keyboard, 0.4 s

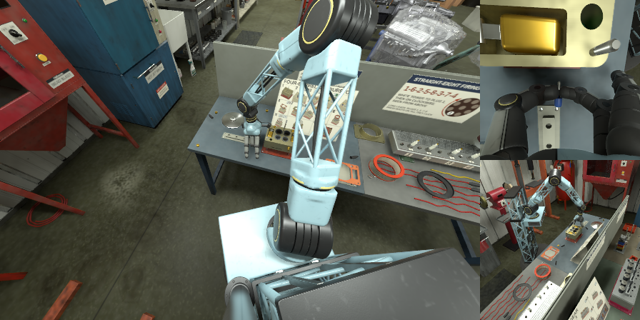R 103 768 630, 23 96 -13, -33 -4 -94, 0, tips 0 -14 158, 30 100 174, 0 8 160, -30 109 169. Base. Camera 1614, 0 83 55, 100 0 0

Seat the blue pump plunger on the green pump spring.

> a82 r14 w7 e3 index 0 -1 1 ring 0 -6 4
